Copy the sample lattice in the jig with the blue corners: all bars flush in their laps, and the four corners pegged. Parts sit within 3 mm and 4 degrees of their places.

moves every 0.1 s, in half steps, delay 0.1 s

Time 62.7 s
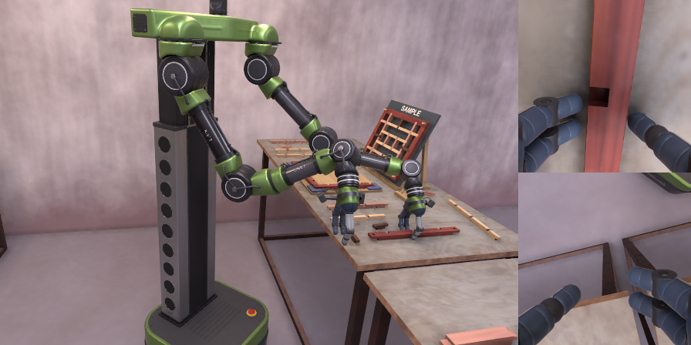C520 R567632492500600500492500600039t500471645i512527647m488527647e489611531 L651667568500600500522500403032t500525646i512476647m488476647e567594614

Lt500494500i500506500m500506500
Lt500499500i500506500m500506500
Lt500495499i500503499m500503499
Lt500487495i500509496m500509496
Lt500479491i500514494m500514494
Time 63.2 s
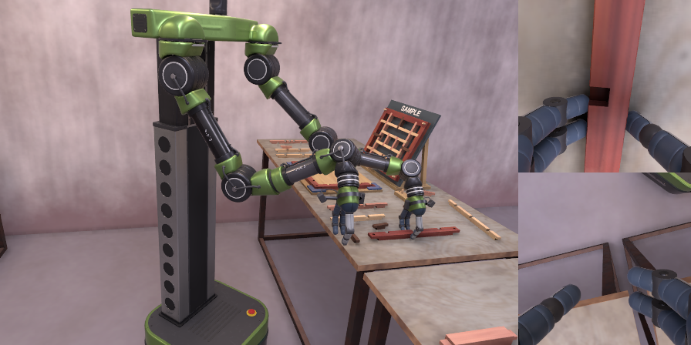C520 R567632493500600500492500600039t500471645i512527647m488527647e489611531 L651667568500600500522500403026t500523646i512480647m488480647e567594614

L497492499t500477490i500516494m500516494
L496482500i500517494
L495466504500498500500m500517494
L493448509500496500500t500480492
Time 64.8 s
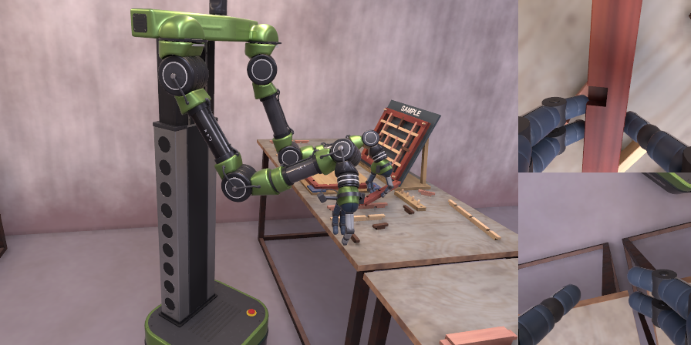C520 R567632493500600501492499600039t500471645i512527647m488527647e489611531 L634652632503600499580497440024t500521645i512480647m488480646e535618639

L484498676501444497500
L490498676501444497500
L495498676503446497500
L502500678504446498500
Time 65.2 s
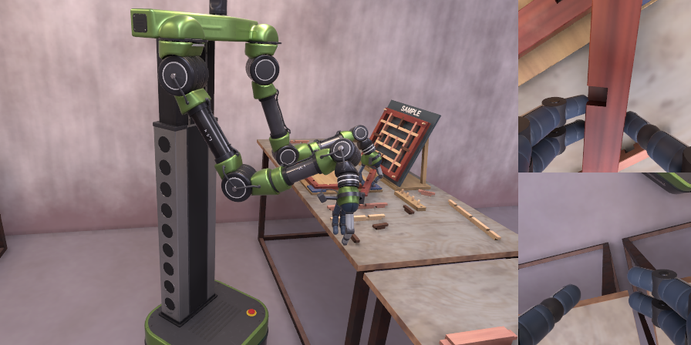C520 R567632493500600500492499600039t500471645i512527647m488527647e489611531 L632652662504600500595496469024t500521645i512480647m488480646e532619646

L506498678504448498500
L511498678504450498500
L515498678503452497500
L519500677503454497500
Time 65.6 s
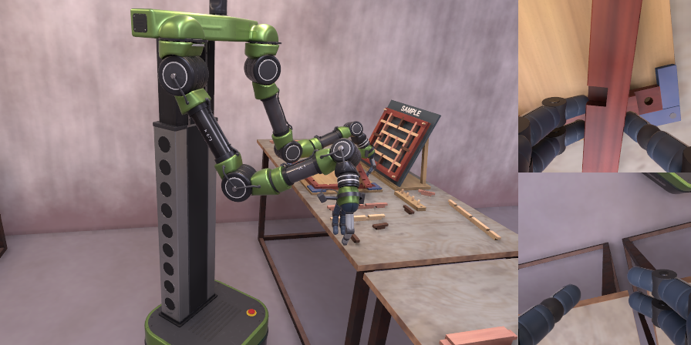C520 R567632493500600500492500600039t500471645i512527647m488527647e489611531 L634652692504600502600496498024t500521645i512480647m488480646e537615655

L520504663504458498500
L518510640504466498500
L515518602504474498500
L510522563
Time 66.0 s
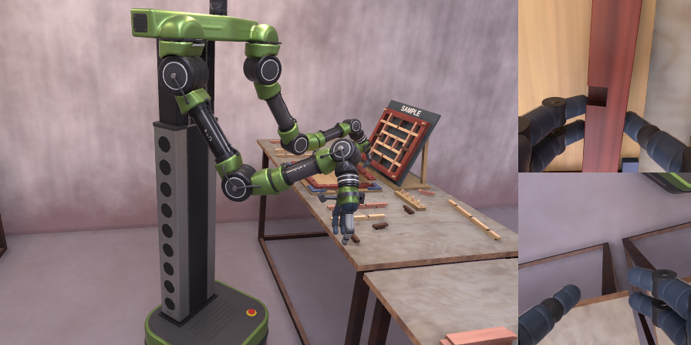C520 R567631493500600500492500600039t500471645i512527647m488527647e489611531 L637655716504600504598495519024t500521645i512480647m488480646e545609665

L506522530
L502518510
L499510503
L498504501
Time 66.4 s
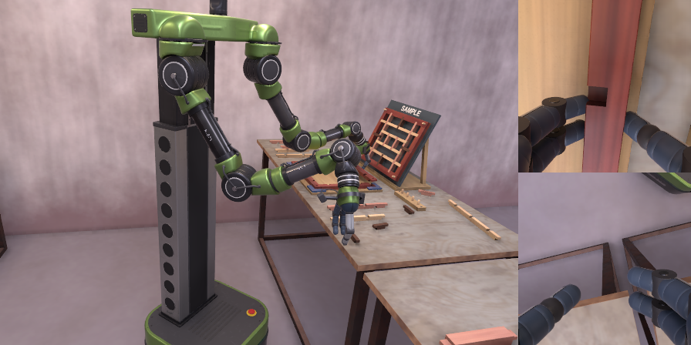C520 R567632493500600500492500600039t500471645i512527647m488527647e489611531 L638658720504600505597495522024t500521645i512480647m488480646e546608667

hold
hold
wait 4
L499494498
hold
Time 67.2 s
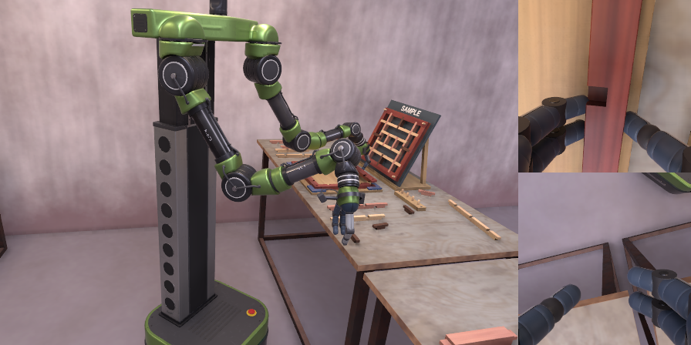C520 R567632493500600500492500600039t500471645i512527647m488527647e489611531 L638659720504600505597495522024t500521645i512480647m488480646e546608667

hold
L497496499
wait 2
L496496502500498500500
L494496502
L494502502t500481493i500518493
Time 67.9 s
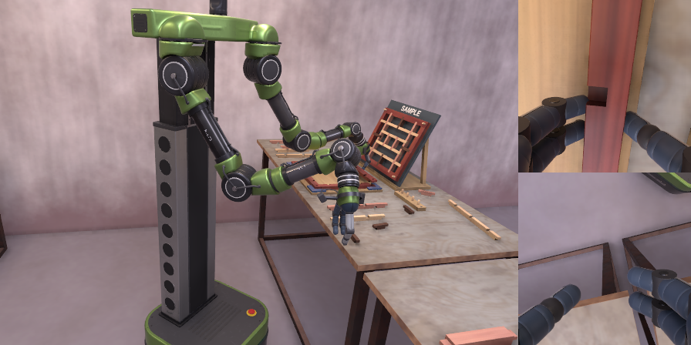C520 R567632493500600500492500600039t500471645i512527647m488527647e489611531 L638659720504600505597495523024t500521645i512480647m488480646e546608667

L496508502
L498514501
L498512501
L497510499
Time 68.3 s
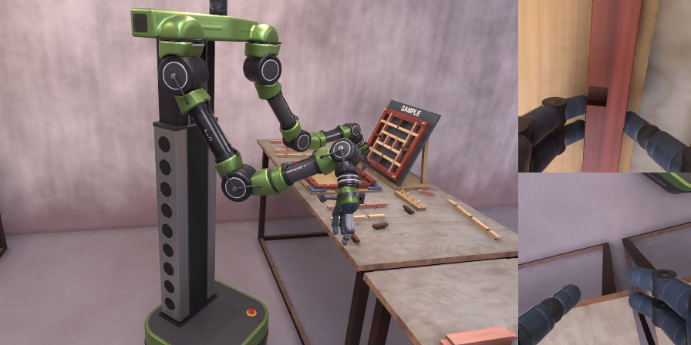C520 R567632493500600500492500600039t500471645i512527647m488527647e489611531 L638661721504600505597495523024t500521645i512480647m488480646e546608667

L497508499
L497504497
L498500494
L499500492500500500500
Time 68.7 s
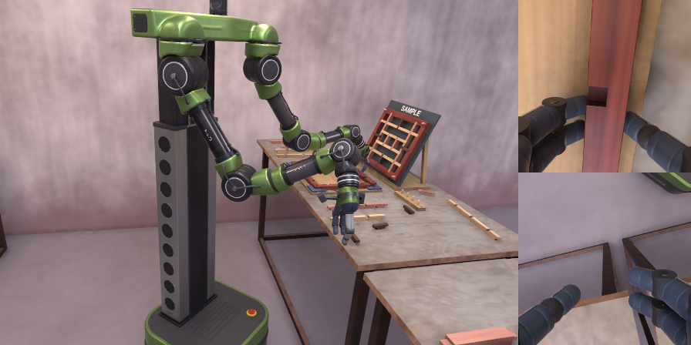C520 R567631493500600500492500600039t500471645i512527647m488527647e489611531 L638662720504600505597495523024t500521645i512480647m488480646e546608667

L499500492
L498498494
L494498496
L490498498498500501500
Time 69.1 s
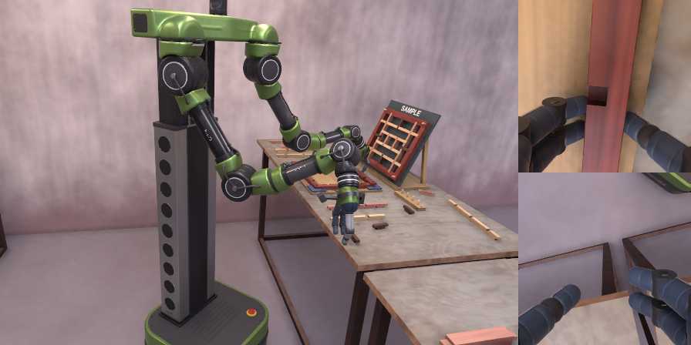C520 R567632493500600500492500600039t500471645i512527647m488527647e489611531 L638663720504600505597495523024t500521645i512480647m488480646e546608666

L490500498
L493502499498500505500
L496504500498500510500
L497506499497500512500
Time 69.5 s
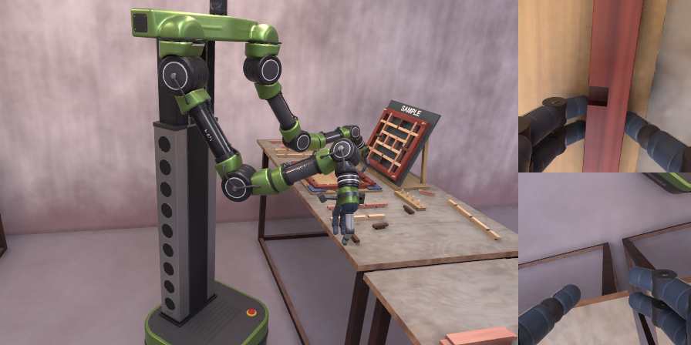C520 R567632493500600500492500600039t500471645i512527647m488527647e489611531 L638663720502600503597497523024t500521645i512480646m488480646e546608667

L498506501498500512500
L500506500499500509500
L500504500
hold
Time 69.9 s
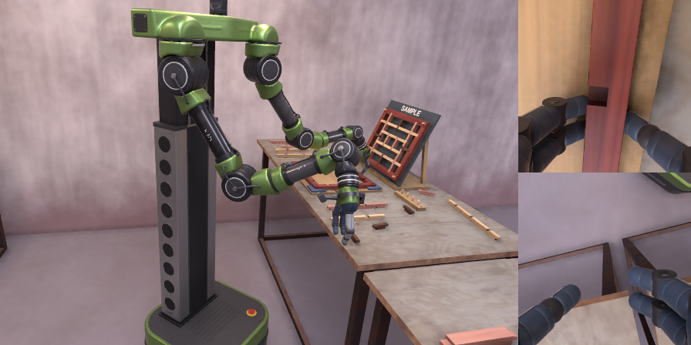C520 R567632493500600500492500600039t500471645i512527647m488527647e489611531 L638664720496600502597503523024t500521645i512480646m488480646e549605668

hold
hold
Lt500485495i500514495m500513495
Lt500495499i500505499m500505499
Lt500501500i500499500m500499500
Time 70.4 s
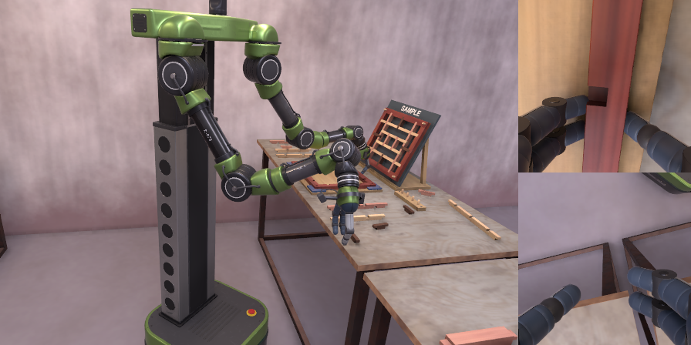C520 R567632493500600500492500600039t500471645i512527647m488527647e489610531 L638664720496600502597503523024t500521645i512480647m488480646e550605668

Lt500503500i500498500m500498500
Lt500504500i500498499m500498499
Lt500505500i500497499m500497499
L497502499t500507501i500495500m500495500
Lt500508501i500496500
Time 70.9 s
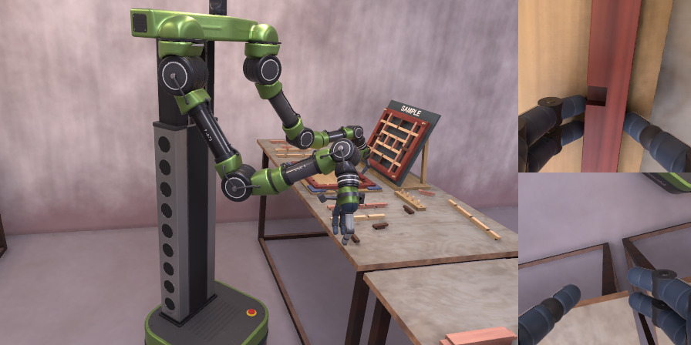C520 R567632493500600500492500600039t500471645i512527647m488527647e489611531 L638665720496600502597503523031t500524644i512476646m488476646e550605668

Lt500508501
Lt500508501
Lt500507502
R493500499 L498494501
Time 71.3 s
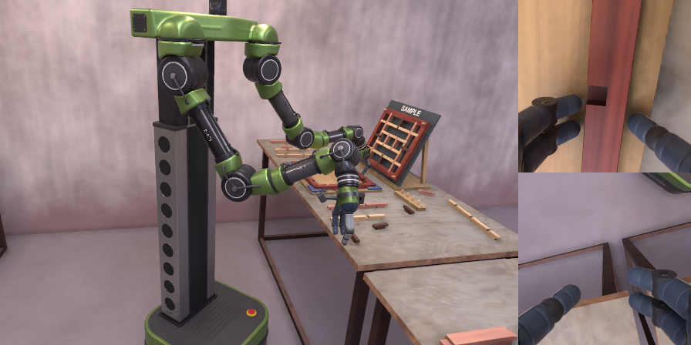C520 R567632493500600500492500600039t500471645i512527647m488527647e489610531 L638664720496600502597503523039t500529645i512473646m488473646e550605668

R481498495500502500500 L496486500
R454498489500506500500 L494472501
R424498480500512500500 L485458500t500499500
R388500472500516500500 L463448500499502498500t500496499
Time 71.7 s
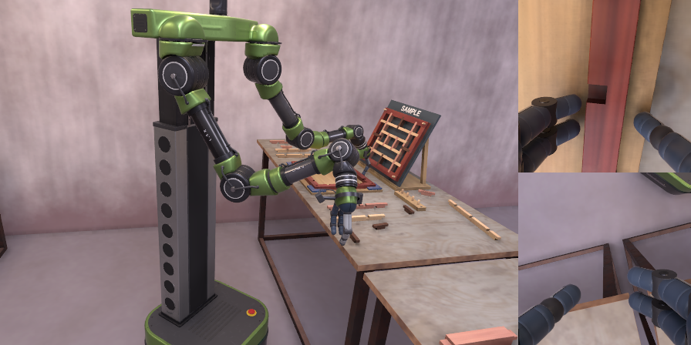C520 R563631492500600500494500600039t500471645i512527647m488527647e485613531 L638662720496600502597503523044t500534646i512473646m488472646e549606668

R359500465500522500500 L436448499498506496500t500495499
R342500461500526500500 L406454499497508497500
R335498460500530500500 L384466499497508497500
R333498460501534502500 L383478500497508497500
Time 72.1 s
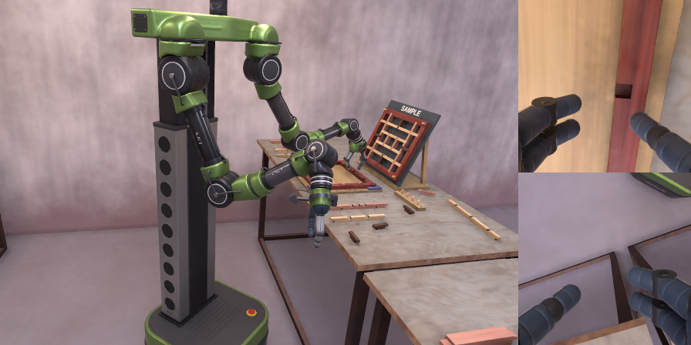C520 R540632486501600500507500600039t500471645i512527647m488527647e470619532 L627654720498600502598502520039t500529645i512473646m488472646e539612665

R335500460501536502500 L393490500497508497500
R335500460499540503500 L424496500
R335500460499542503500 L452500501
R333500460499546503500 L476500499
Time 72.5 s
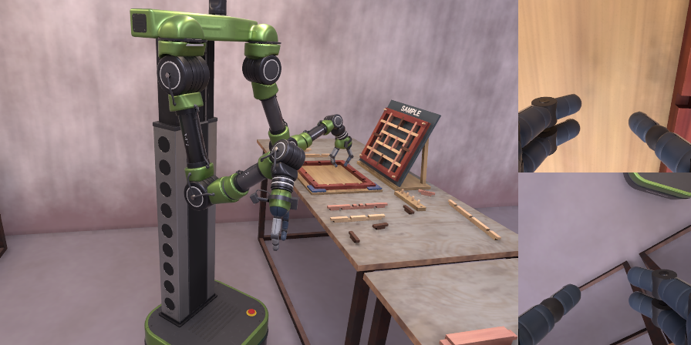C520 R513631479501600500528499596039t500471645i512527647m488527647e455623536 L611652720500600500599500516039t500529645i512473646m488472646e529617662

R334500458501550502500 L489498500500500500500
R332500459501554502500 L496498500
R332502459499556503500
R332512459499558503500
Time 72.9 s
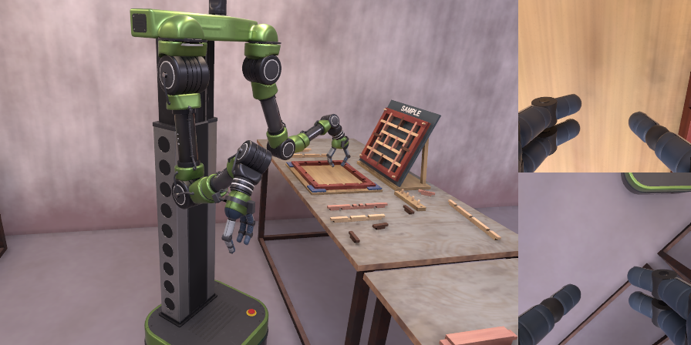C520 R485631472501600501554499584039t500471645i512527647m488527647e446624540 L609652720500600500599500516039t500529645i512473646m488472646e529617662

R332524459499558503500
R334536458499560503500
R332548459499560503500
R334556458499558503500
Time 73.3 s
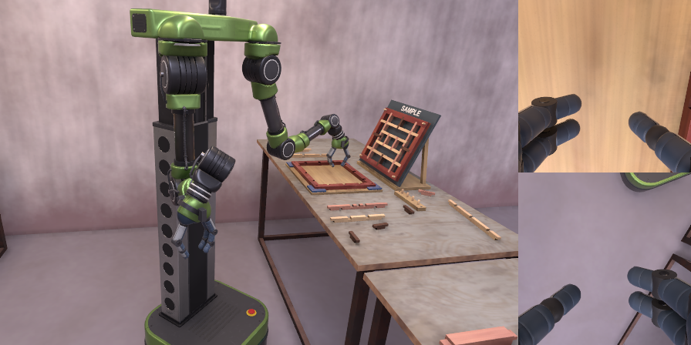C520 R458635465501600501579499561039t500471645i512527647m488527647e443624544 L609652720500600500599500516039t500529645i512473646m488472646e529617662

R337560461499556503500
R354558464499548503500
R378554469499540503500
R414544478499526503500
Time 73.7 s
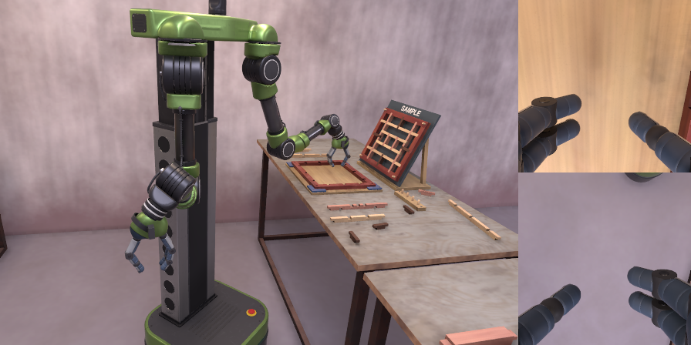C520 R432645459501600500594499534039t500471645i512527647m488527647e443624542 L609652720500600500599500516039t500529645i512473646m488472646e529617662

R449532487499516503500
R475518493
hold
hold
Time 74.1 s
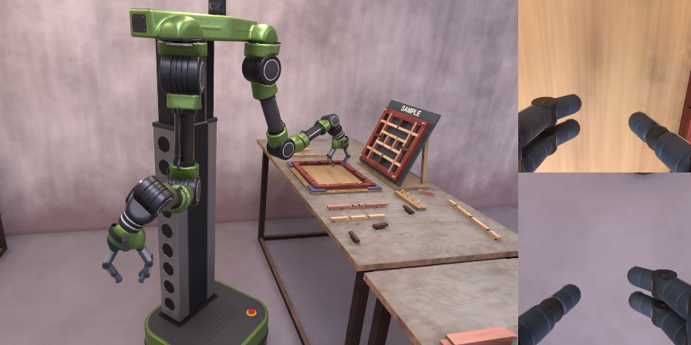C520 R423650456500600500597500525039t500471645i512527647m488527647e443624541 L609652720500600500599500516039t500529645i512473646m488472646e529617662

hold
hold
hold
hold
L498500501
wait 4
B504501494
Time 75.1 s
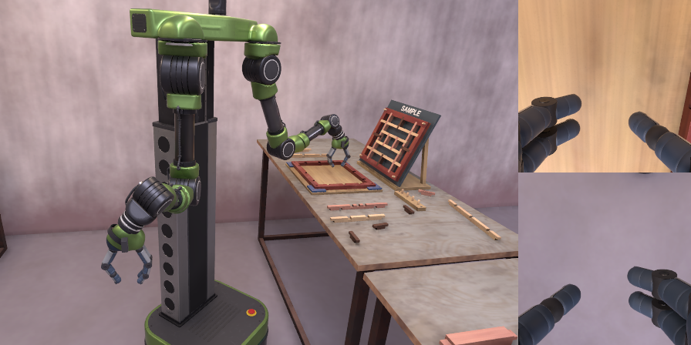C520 R423650456500600500597500525039t500471645i512527647m488527647e443624541 L609653720500600500599500516039t500529645i512473646m488472646e529617662

B511502484
B520504472
B527506461
B534507450
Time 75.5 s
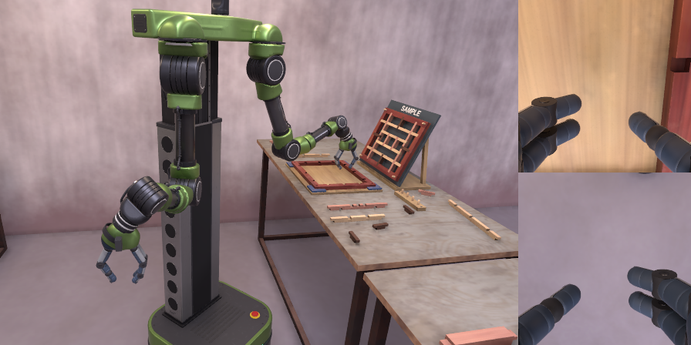C520 R419650457500600500598500518039t500471645i512527647m488527647e445624540 L624652705500600500600500508039t500529645i512473646m488472646e540617653

B541507441
B546507434
B549508428
B552508424
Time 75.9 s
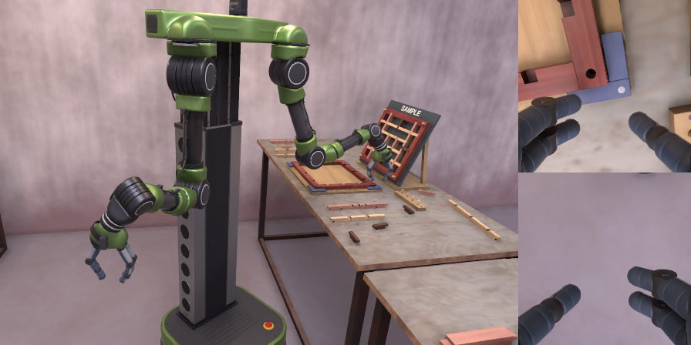C520 R410650458500600500600500498039t500471645i512527647m488527647e451624535 L659653663500600500599500489039t500529645i512473646m488472646e566617628

B554509421
B555509421
B554508422
B551508426
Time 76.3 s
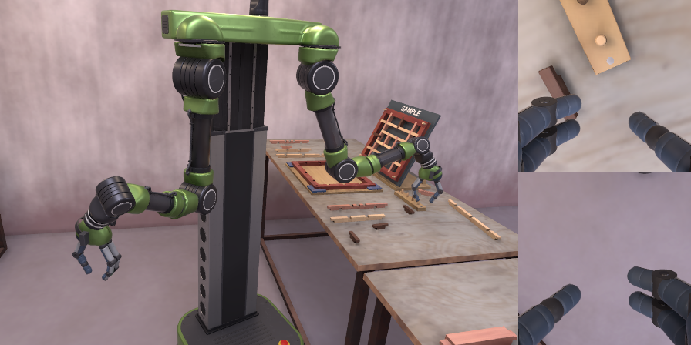C520 R399650462500600500597500475039t500471645i512527647m488527647e456624527 L689653603500600500594500466039t500529645i512473646m488472646e590617591

B547508431
B543507437
B538506445
B531506455
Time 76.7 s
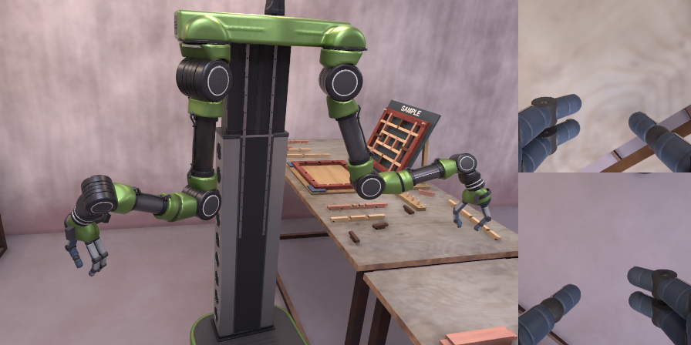C520 R390650467500600500590500457039t500471645i512527647m488527647e459624520 L702653550500600501586500449039t500529645i512473646m488472646e603617557

B523505465
B516503476
B508501489
hold
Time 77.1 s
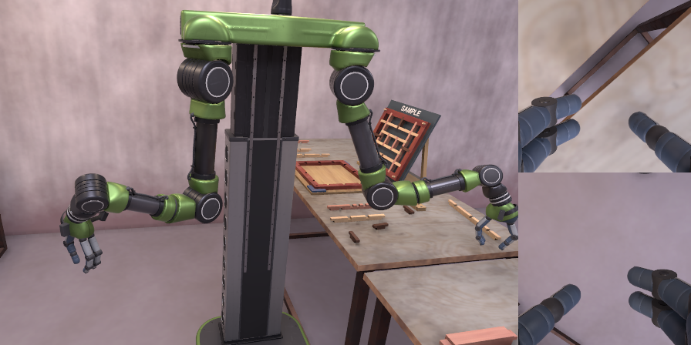C520 R387650470500600500587500450039t500471645i512527647m488527647e460624518 L704653529500600501582500442039t500529645i512473646m488472646e606617543

hold
hold
hold
hold
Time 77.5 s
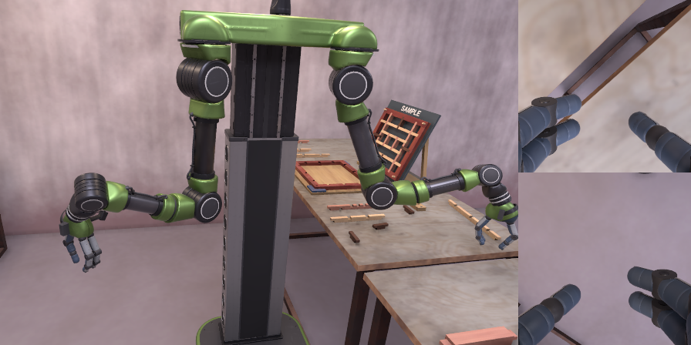C520 R387650470500600500587500451039t500471645i512527647m488527647e460624518 L704652529500600500582500442039t500529645i512473646m488472646e606617543

hold
hold
hold
L501498509500498500500
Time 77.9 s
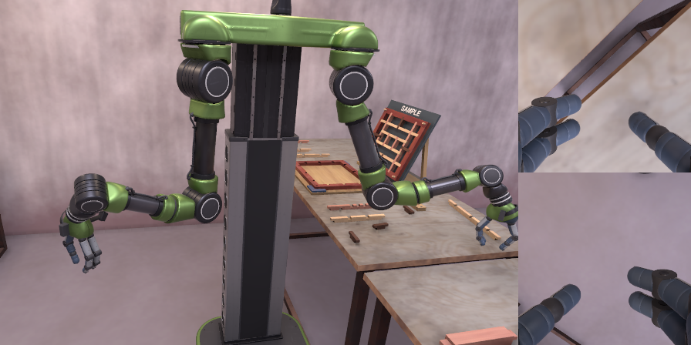C520 R387650470500600500587500451039t500471645i512527647m488527647e460624517 L704653529500600500582500442039t500529645i512473646m488472646e606617543

L505498519500494500500
L514498545500486500500
L525498575500478500500
L538498611500468500500
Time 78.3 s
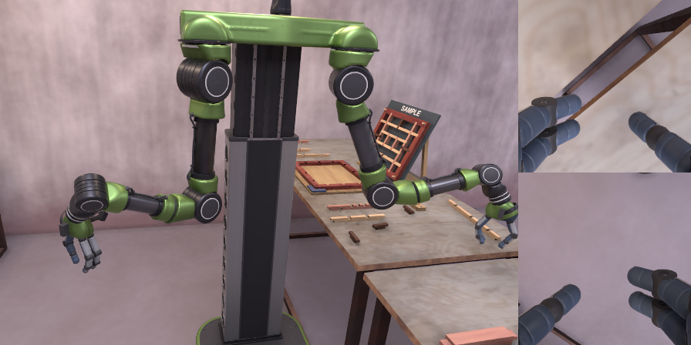C520 R387650470500600500587500451039t500471645i512527647m488527647e460624517 L706653535500600500585500448039t500529645i512473646m488472646e607616545

L548498639500460500500
L554500657500456500500
L557498665501454498500
L556498666501454498500
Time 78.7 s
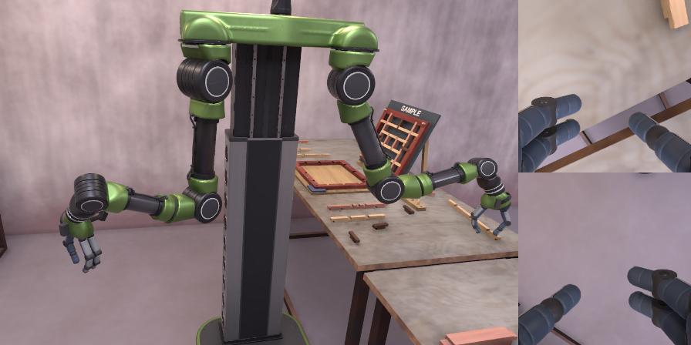C520 R387650470500600500587500451039t500471645i512527647m488527647e460624517 L715653559499600500595501470039t500529645i512473646m488472646e615612552

L554496666501456498500
L555498664501458498500
L555498659501460498500
L548498644501466498500
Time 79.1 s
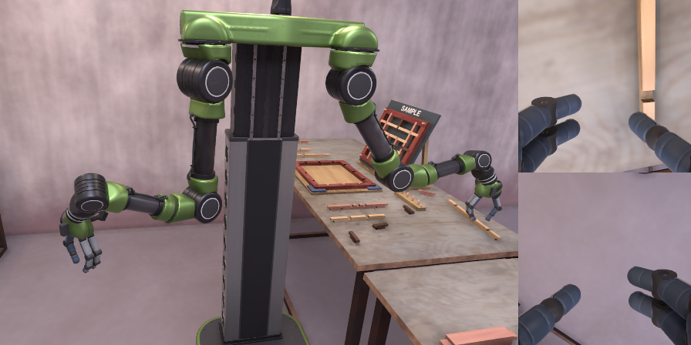C520 R387650470500600500587500451039t500471645i512527647m488527647e460624517 L724653587500600499600500495039t500529645i512473646m488472646e625604563

L539498620503472499500
L526498582503480499500
L514498549
hold
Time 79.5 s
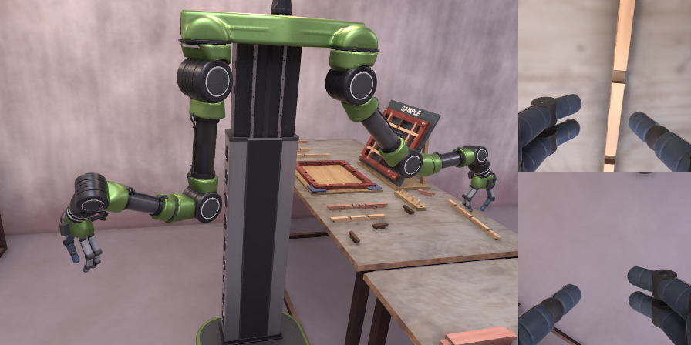C520 R387650470500600500587500451039t500471645i512527647m488527647e460624517 L730653603500600500600500508039t500529645i512473646m488472646e632596570

L501496507500498500500
L499498502
hold
hold
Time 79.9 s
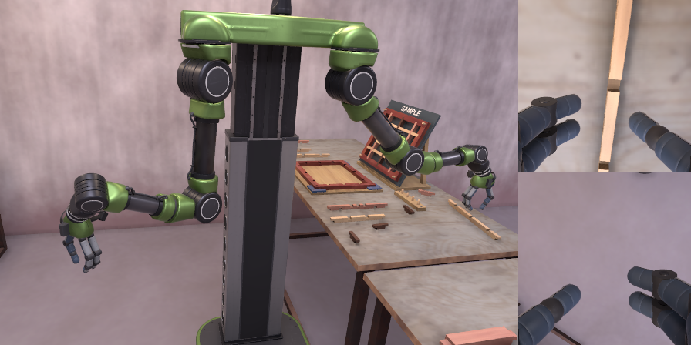C520 R387650470500600500587500451039t500471645i512527647m488527647e460624517 L730653604499600500600501509039t500529645i512473646m488472646e633595571

hold
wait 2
L499496497
hold
hold
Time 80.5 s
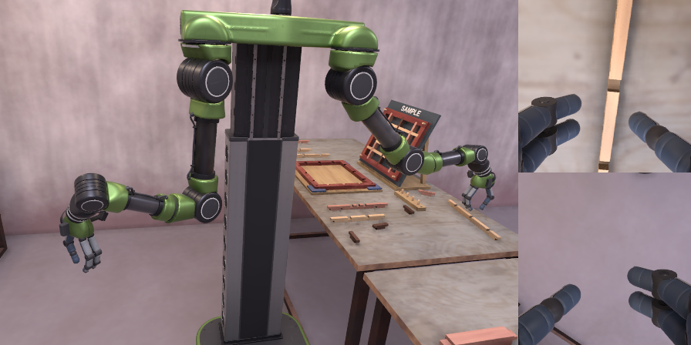C520 R387650470500600500587500451039t500471645i512527647m488527647e460624517 L730653604499600500600501509039t500529645i512473646m488472646e633595571

hold
L499506497t500496500i500504500m500504500
L502516496501500498500t500495500m500505500
L505530493501502498500t500495500i500504500
L508540490t500495500i500504500m500505500
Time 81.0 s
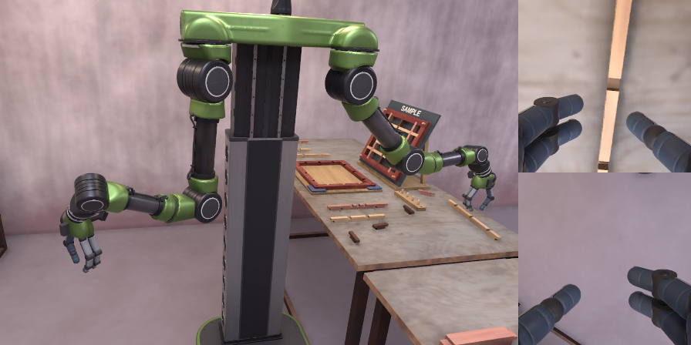C520 R387650470500600500587500451039t500471645i512527647m488527647e460624517 L731654604500600500600500509032t500525645i512476646m488476646e633595570

L508544490t500499500i500501500m500501500
L508544492t500495498i500504499m500504499
L503542497t500498500i500503500m500502500
L501536498t500495499i500503499m500504499
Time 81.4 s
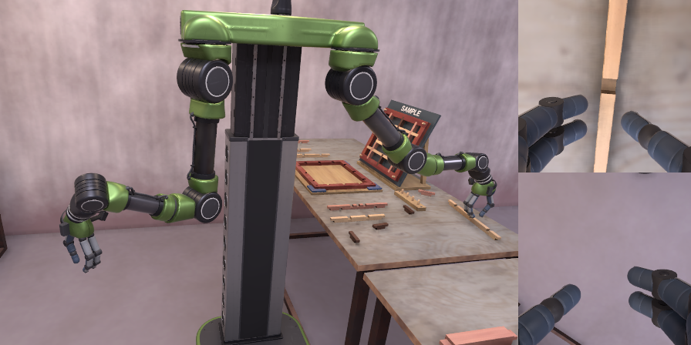C520 R387650470500600500587500451039t500471645i512527647m488527647e460624517 L733662602500600500600500508024t500521645i512479646m488479646e636592570

L498526499t500490497i500507498m500507498
L498518499t500499500i500501500m500501500
Lt500504501i500499501m500498501
Lt500507503
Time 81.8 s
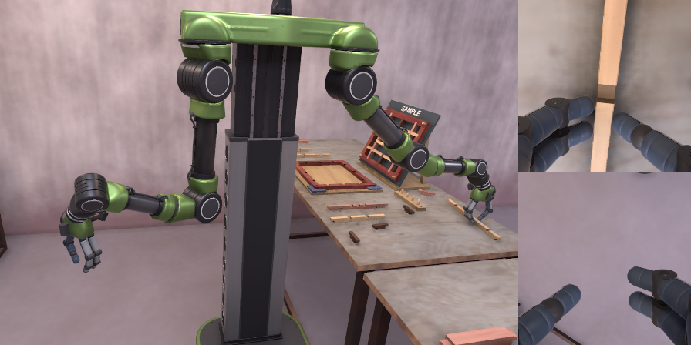C520 R387650470500600500587500451039t500471645i512527647m488527647e460624517 L733667602500600500600500508015t500515644i512483645m488483645e637591571

Li500498501
Lt500501501
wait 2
Lt500494499i500505500m500504500
hold
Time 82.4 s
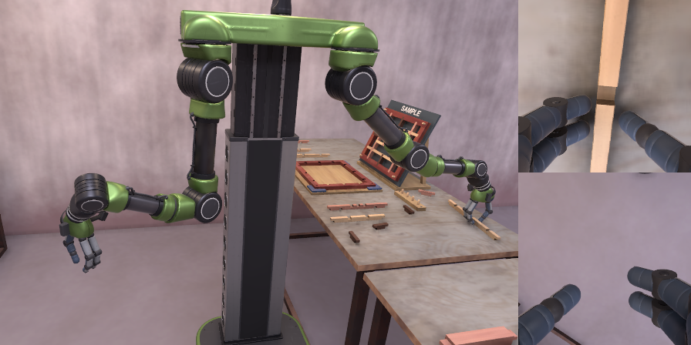C520 R387650470500600500587500451039t500471645i512527647m488527647e460624517 L733667602500600500600500508021t500519646i512481647m488481646e636591571

Lt500494500i500505500m500504500
Lt500495500i500505500m500504500
Lt500496500i500505500m500504500
Lt500499500i500501500m500499500
Lt500494498i500505498m500504499
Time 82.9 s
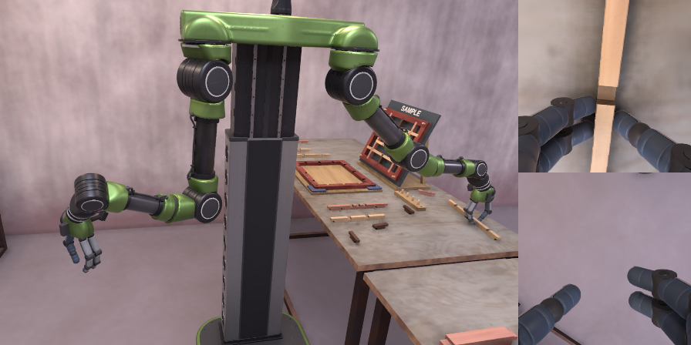C520 R387650470500600500587500451039t500471645i512527647m488527647e460624517 L733667602500600500600500508012t500514646i512486647m488485647e636591571

Lt500489495i500509496m500508497
L497500501t500485493i500512495m500512496
hold
L497494501t500486494i500513495m500511496
L497484501
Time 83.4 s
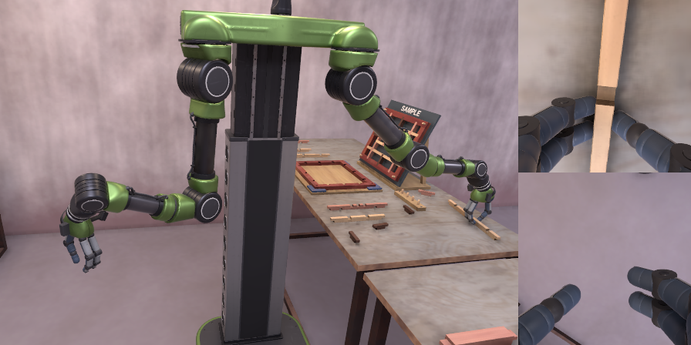C520 R387650470500600500587500451039t500471645i512527647m488527647e460624517 L733667602500600500600500508009t500512645i512486647m488486646e636591571

L498468499500502500500
L498452499500504500500
L496440494499512502500
L491434490500524504500
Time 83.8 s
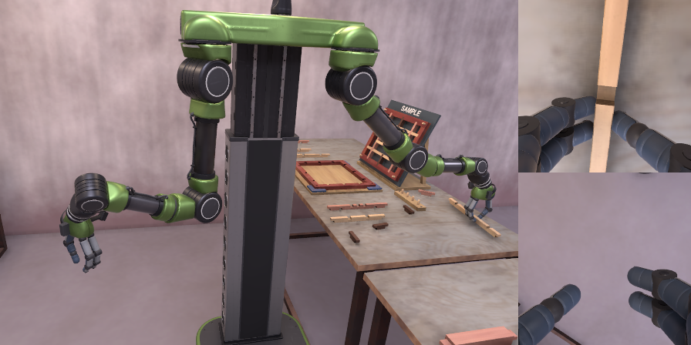C520 R387650470500600500587500451039t500471645i512527647m488527647e460624517 L733662602500600500600500507009t500512645i512486647m488486646e635593570

L487440484499540508500
L481454477502554512500
L479468472503564514500
L478480469504570517500
